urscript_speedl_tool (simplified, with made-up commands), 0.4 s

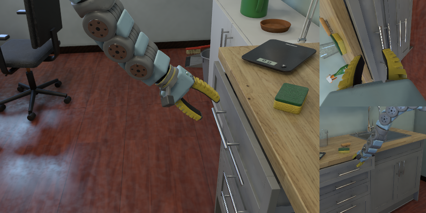R 115 470 725, 75 66 2, -66 75 -6, 51. Base. Camera 601, -2 54 84, 100 3 0

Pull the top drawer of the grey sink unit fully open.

speedl(in_tool([-0.002, 0.067, 0.060, 0.00, 0.00, 0.00]), a=5)
rq_move(115)
set_base([0.000, 0.000, 0.000])
